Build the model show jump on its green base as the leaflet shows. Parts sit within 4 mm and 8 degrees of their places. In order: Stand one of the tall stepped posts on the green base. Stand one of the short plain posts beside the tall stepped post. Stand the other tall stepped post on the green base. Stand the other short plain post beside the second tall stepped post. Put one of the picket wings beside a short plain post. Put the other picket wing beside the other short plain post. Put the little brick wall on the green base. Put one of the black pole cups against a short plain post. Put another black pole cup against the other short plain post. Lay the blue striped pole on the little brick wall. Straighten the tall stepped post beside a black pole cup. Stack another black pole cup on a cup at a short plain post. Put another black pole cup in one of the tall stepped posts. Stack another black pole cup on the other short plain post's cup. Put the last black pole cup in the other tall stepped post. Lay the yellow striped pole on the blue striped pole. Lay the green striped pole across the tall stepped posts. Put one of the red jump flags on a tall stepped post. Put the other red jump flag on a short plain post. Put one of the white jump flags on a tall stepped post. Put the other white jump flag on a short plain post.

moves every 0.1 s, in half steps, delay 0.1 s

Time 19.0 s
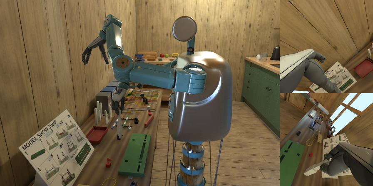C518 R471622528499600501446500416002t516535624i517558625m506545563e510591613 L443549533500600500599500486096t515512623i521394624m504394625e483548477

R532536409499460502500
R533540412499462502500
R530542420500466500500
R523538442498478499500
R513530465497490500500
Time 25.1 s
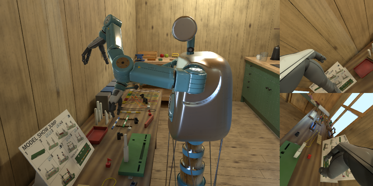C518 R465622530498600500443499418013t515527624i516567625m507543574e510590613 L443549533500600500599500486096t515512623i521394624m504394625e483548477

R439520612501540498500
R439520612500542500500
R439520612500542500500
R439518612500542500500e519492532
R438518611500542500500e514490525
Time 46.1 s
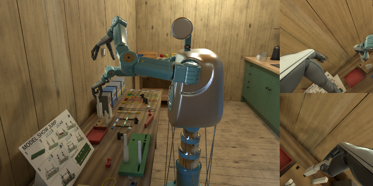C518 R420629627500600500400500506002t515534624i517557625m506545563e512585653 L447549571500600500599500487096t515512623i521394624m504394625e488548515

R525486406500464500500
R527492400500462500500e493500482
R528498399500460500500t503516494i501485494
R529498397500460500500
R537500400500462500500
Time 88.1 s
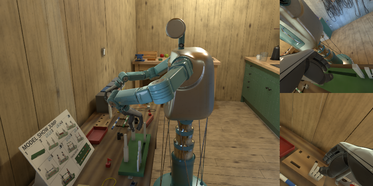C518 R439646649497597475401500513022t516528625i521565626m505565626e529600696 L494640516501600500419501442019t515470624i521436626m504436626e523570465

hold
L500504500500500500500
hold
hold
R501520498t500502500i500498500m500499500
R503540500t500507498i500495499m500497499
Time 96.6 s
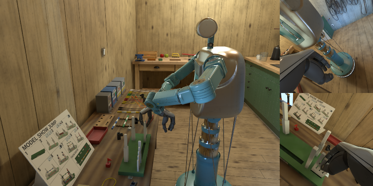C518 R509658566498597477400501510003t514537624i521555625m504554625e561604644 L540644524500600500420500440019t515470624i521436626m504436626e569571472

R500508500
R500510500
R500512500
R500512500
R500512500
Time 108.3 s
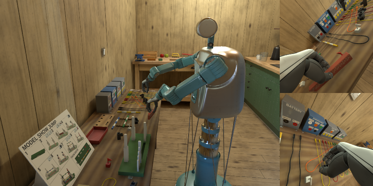C518 R512645711500600500440500580020t515529624i521564626m504564626e593583723 L524666646500600499594500465009t515467624i521443625m504443625e553607565

hold
L498484493
L492466481
L482456454500498500500
L474454431501496498500
L464456414500496497500e462486417
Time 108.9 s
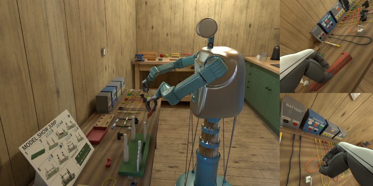C518 R512645711500600500440500580020t515529624i521564626m504564626e593583723 L522661642500600500594500465009t515467624i521443625m504443625e550607560

L462458407498496499500e466482412
L463462403498496499500e475482409
L461466401498496499500e484482408
L462466400498496499500e488478409
L465466399498496499500e492476410
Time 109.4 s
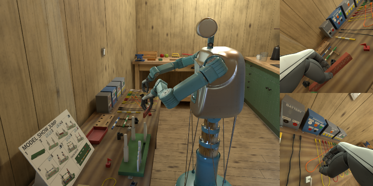C518 R512644711500600500440500580020t515529624i521564626m504564626e593583723 L512650617500600499595500469009t515467624i521443625m504443625e543603536

L468466399498496499500t501483494i500512496e500474410
L474466398498494499500e507472410
L476464398e512468410
L480464396498496499500
L485466396500496497500
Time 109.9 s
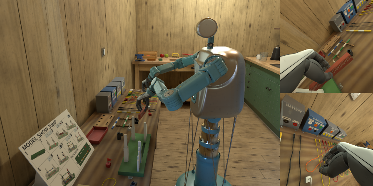C518 R512645711500600500440500580020t515529624i521564626m504564626e593583723 L505641590501600499596499472009t515467624i522443626m504442625e543596512

L488466396500496497500
L493466395498496499500
L497464393498494499500
L502466394e551450421
L502468394500496500500e558448426
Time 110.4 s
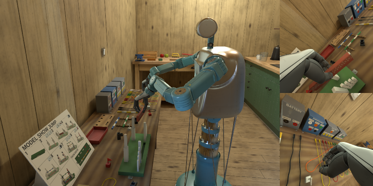C518 R512645711500600500440500580020t515529624i521564626m504564626e593583723 L502631562502600498597498476009t515467624i522443626m504442625e553586489

L502472394500496500500e564448430
L503484392500496497500
L502514400500496497500
L502548414498494499500
L502580444498494499500
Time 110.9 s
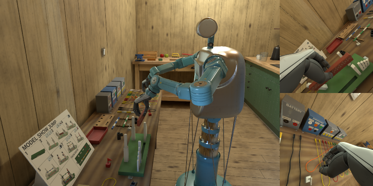C518 R512645711500600500440500580020t515529624i521564626m504564626e593583723 L503627534503600499598497480009t515467624i522443626m504442625e570574472

L500600473498496499500
L502610491498496499500
L501610498500496500500
L502606501500496500500
L499596502500496500500
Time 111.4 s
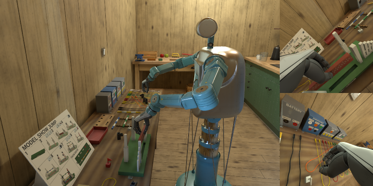C518 R512645711500600500440500580020t515529624i521564626m504564626e593583723 L503652526504600498599496484009t515467624i522443626m504442625e573580472

L499574502e490532517
L500550500
L500524500
hold
hold
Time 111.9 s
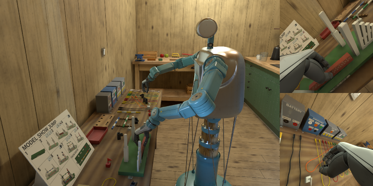C518 R512645711500600500440500580020t515529624i521564626m504564626e593583723 L503670526504600498599495486009t515467624i522443626m504442625e571588476

hold
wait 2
L501500498499494504500
L502502497500492507500
L501504498501494506500
L498504499
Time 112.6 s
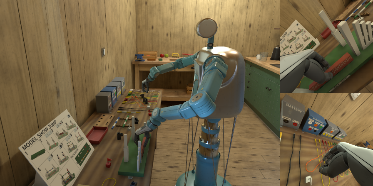C518 R512645711500600500440500580020t515529624i521564626m504564626e593583723 L503670526502600498599498489009t515467624i522443626m504442625e571589476

L499508502
L500510500
L500512500
L500512500
L500512500
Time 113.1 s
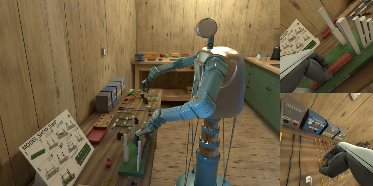C518 R512645711500600500440500580020t515529624i521564626m504564626e593583723 L503672526501600498599499490009t515467624i522443626m504442626e572591476

L502512501t503483494
L500498500
hold
hold
hold
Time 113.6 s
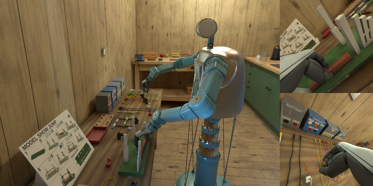C518 R512645711500600500440500580020t515529624i521564626m504564626e593583723 L503673526501600498599499490009t515467624i522443626m504442626e572591477

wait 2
L500492500
L500484500
L500480500
L500482500
hold
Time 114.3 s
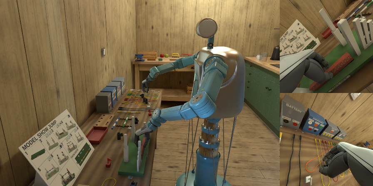C518 R512645711500600500440500580020t515529624i521564626m504564626e593583723 L503671526501600498599499490009t515467624i522443626m504442626e572590476

hold
hold
hold
L500502500498502503500
L500504500
L502506501
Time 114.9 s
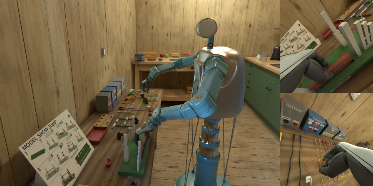C518 R512645711500600500440500580020t515529624i521564626m504564626e593583723 L503669526500600498599500489009t515467624i522443626m504442626e572589476

L500508500
L500510500
L500510500
L502512501
L500512500
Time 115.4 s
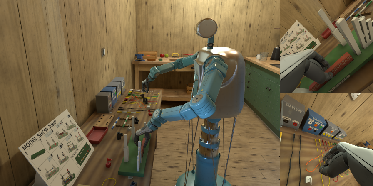C518 R512645711500600500440500580020t515529624i521564626m504564626e593583723 L503672526499600497599500489009t515467624i522443626m504442626e572591476

L500512500
L500510500
L500508500
L500504500
hold
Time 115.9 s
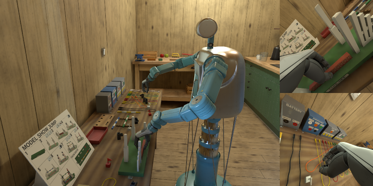C518 R512645711500600500440500580020t515529624i521564626m504564626e593583723 L503675526499600497599500489009t515467624i522443626m504442626e572592477

hold
L500500500t501490497i499507497m500504498
Lt500499500i500501500m500501500
Lt500501500i500499500m500499500
Lt500501500i500498500m500498500
Lt500502500i500498500m500497500
Lt500502500i500497500m500497500
Lt500507500i500491500m500492500
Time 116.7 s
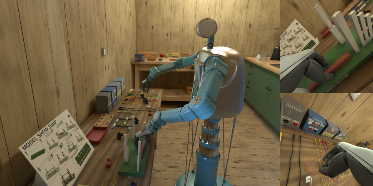C518 R512645711500600500440500580020t515529624i521564626m504564626e593583723 L503675526499600497599500489015t515469624i522441626m504440626e572592477

Lt500506500
Lt500503500
Li499498500
hold
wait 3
L500492500
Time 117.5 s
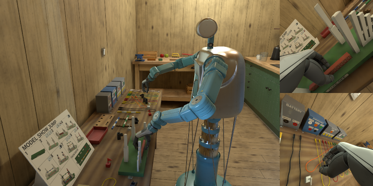C518 R512645711500600500440500580020t515529624i521564626m504564626e593583723 L503675526499600497599500489027t515474624i521432626m504432626e572592477

L500478500
L500458500500498500500
L500434500503496500500
L498412499508492499500
L498398499511490498500
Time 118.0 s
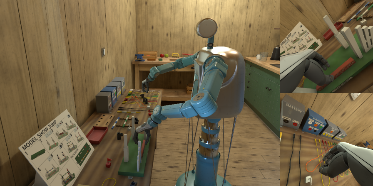C518 R512645711500600500440500580020t515529624i521564626m504564626e593583723 L503664526500600499600500491027t515474624i521432626m504432626e573588475

L499392504511490498500
L502392514511488498500
L505406536510488500500
L510430564510488500500e474496511
L513462590513488500500
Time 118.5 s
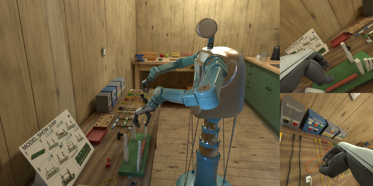C518 R512645711500600500440500580020t515529624i521564626m504564626e593583723 L504637532499600509600500502027t515474624i521432626m504432626e574578470

L516492602513488500500
L516514606512488501500
L513524607512488501500
L510528607512490501500
L506530606512490501500e458562581
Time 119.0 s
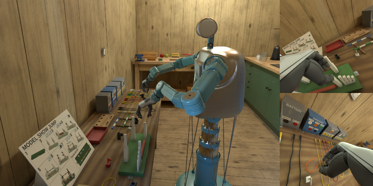C518 R512645711500600500440500580020t515529624i521564626m504564626e593583723 L507638559498598520599500513027t515474624i521432626m504432626e562590482

L500528607510488503500e460556587
L493528607510488503500e465552594
L487528605512488504500e472548594
L481528603512488504500e478540596
L474528603512488504500e484534598
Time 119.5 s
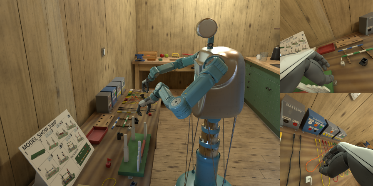C518 R512645711500600500440500580020t515529624i521564626m504564626e593583723 L506645587493595529597500523027t515474624i521432626m504432626e552604506

L469528602512490504500e489526599
L468532601512490504500e492520598
L467536598512488504500
L469544589511488506500
L474558575511490506500
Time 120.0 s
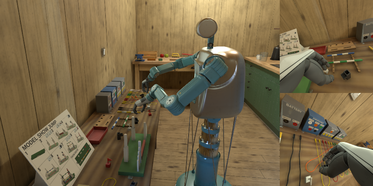C518 R512645711500600500440500580020t515529624i521564626m504564626e593583723 L497654614487592538594500534027t515474624i521432626m504432626e549611532

L481562553509492504500
L490554527506494502500
L496536509
L499518502
L498506499
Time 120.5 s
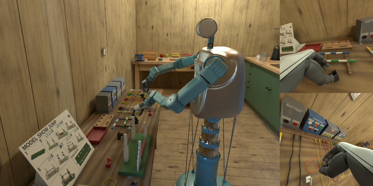C518 R512645711500600500440500580020t515529624i521564626m504564626e593583723 L494666625483589541592500539027t515474624i521432626m504432626e553614547

hold
hold
hold
L498508503t500502500i500498499m500498499e495496504
L494520508
L492530514500502500500i500498500m500498500
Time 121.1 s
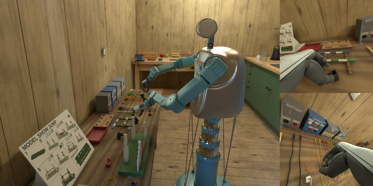C518 R512645711500600500440500580020t515529624i521564626m504564626e593583723 L493668625483589542592500539029t515475624i521432625m504431625e553614548

L492534517
L495532514
L497522510e500494520
L498512506e496492509
Le498496503
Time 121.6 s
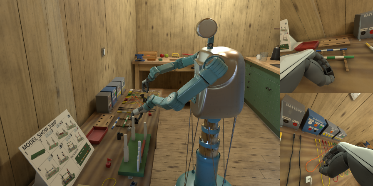C518 R512645711500600500440500580020t515529624i521564626m504564626e593583723 L492675628483589542593500538031t515476624i521430626m504430625e554614554

L498500499
hold
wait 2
Lt500495500i500506500m500505500
hold
Li500506500m500505500
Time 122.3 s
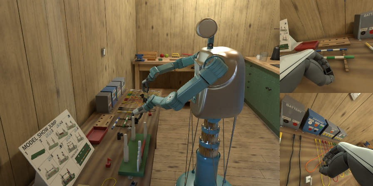C518 R512645711500600500440500580020t515529624i521564626m504564626e593583723 L491675628483589542593500538027t515474624i521433626m504432626e554613554

Lt500496500i500506500m500505500
Lt500496500i500506500m500505500
Lt500501500i500501500m500506500
Lt501496499i500504499m500501499
Lt501489497i500507497m500502498
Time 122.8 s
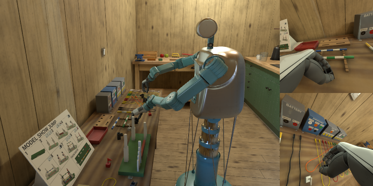C518 R512645711500600500440500580020t515529624i521564626m504564626e593583723 L491675628483589542593500538020t515473625i521438626m504438626e554613554

Lt501482495i500511496m500503498
Lt501482495m500504498
L502494501i499511496m500505498
L500484500t502483495
L500472500
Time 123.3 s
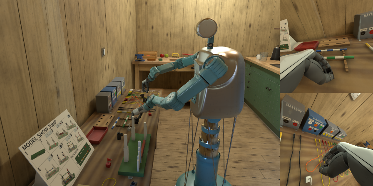C518 R512645711500600500440500580020t515529624i521564626m504564626e593583723 L492674628483589542593500538017t515470624i521439625m504438625e554613554

L500462500
L500462500
L500468500
L500480500
hold
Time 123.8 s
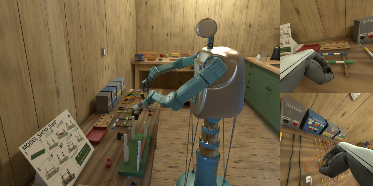C518 R512645711500600500440500580020t515529624i521564626m504564626e593583723 L491666628483589542593500538017t515470624i521439625m504438625e552612551

L500498500
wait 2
L500484493e492494484
L504466481500504500500e486492465
L509452454500510500500e484492431
L514446431501514498500e486492402
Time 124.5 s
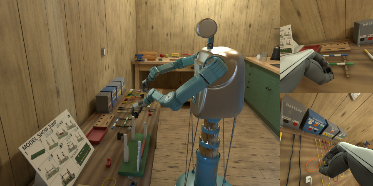C518 R512645711500600500440500580020t515529624i521564626m504564626e593583723 L492662627483589542593500537017t515470624i521439625m504438625e550611548

L516444412501516498500e490488386
L517448403500518497500e497480380
L518452399498520499500e503472378
L519452397500520500500e512464380
L519454397500518497500e520456383
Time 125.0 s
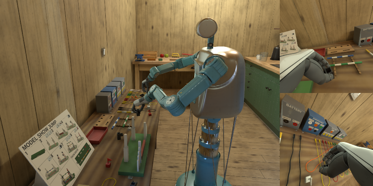C518 R512645711500600500440500580020t515529624i521564626m504564626e593583723 L496648604490589544597500523017t515470624i521439625m504438625e548607519

L519452397500518497500e526448387
L519452397500520497500e534442391
L521454398500520497500e542434394
L519456397501518498500e551428401
L519460397501518498500
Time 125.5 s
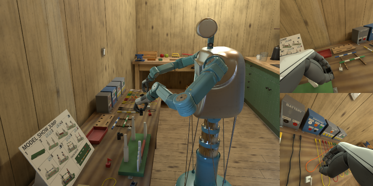C518 R512645711500600500440500580020t515529624i521564626m504564626e593583723 L502635577499590545600498506017t515470624i521439625m504438625e556593490

L518480402500518497500
L516504412498516499500
L511524441500510500500
L506532472500506500500
L500524493
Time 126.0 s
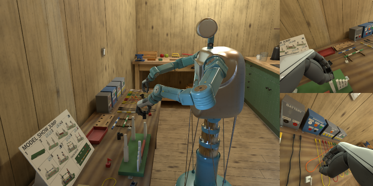C518 R512645711500600500440500580020t515529624i521564626m504564626e593583723 L507632554505589544600498492017t515470624i521439625m504438625e571578472

hold
hold
hold
L500502500500500497500
L498506499
L498510499498498496500
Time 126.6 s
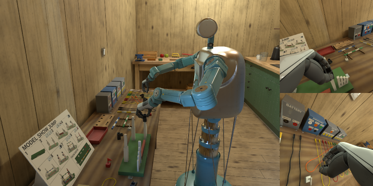C518 R512645711500600500440500580020t515529624i521564626m504564626e593583723 L507635553507590544599497490017t515470624i521439625m504438625e571579472

L500508500
L499508502500500500500
L499510502
L500512500t503482494
hold
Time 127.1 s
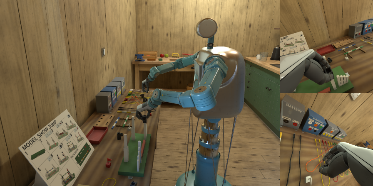C518 R512645711500600500440500580020t515529624i521564626m504564626e593583723 L507638553508590544599496491017t515470624i521439625m504438625e571580473

hold
L500500500
hold
hold
L500512500
L500528500
